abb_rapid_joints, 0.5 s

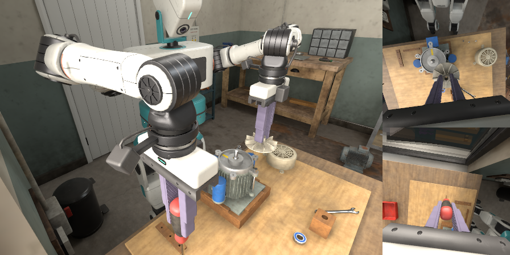R joints 120 31 -124 58 -60 90 99, 583 -299 260, 0 0 -100, -98 -18 0, 29. L joints 112 17 -96 82 110 -94 75, 479 52 262, 0 0 -100, -18 98 0, 23. Torso joints 390. Base. Camera 808 -420 597, -73 49 -49, 57 82 -2
T_ROB_R: MoveAbsJ [119.5,30.6,-123.5,58.0,-59.6,89.6,99.5], vmax, fine, tool0;
T_ROB_R: g_MoveTo 28.6;
T_ROB_L: MoveAbsJ [111.6,17.2,-95.7,81.7,110.3,-93.7,74.5], vmax, fine, tool0;
T_ROB_L: g_MoveTo 22.6;
Set_torso [390.2];
Set_base [0.0,0.0,0.0];

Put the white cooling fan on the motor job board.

T_ROB_R: MoveAbsJ [119.6,30.6,-123.5,57.9,-59.6,89.8,99.4], vmax, fine, tool0;
T_ROB_R: g_MoveTo 0.3;
T_ROB_L: MoveAbsJ [108.6,24.2,-99.4,68.4,106.1,-94.7,53.9], vmax, fine, tool0;
T_ROB_L: g_MoveTo 0.4;
